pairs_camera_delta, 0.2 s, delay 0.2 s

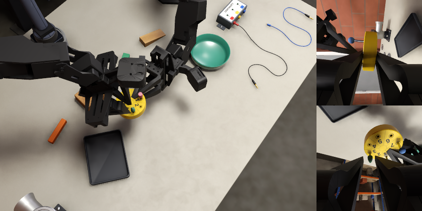R -66 3 691, 47 39 79, 7 -91 41, 19. L -48 -20 747, -58 74 -34, 1 42 91, 17. Camera 807, 4 -43 -90

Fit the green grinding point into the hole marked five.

R: position x=+7 y=+4 z=+14 rotation rx=+0.3 ry=-0.3 rz=-0.1 | L: grip=-4
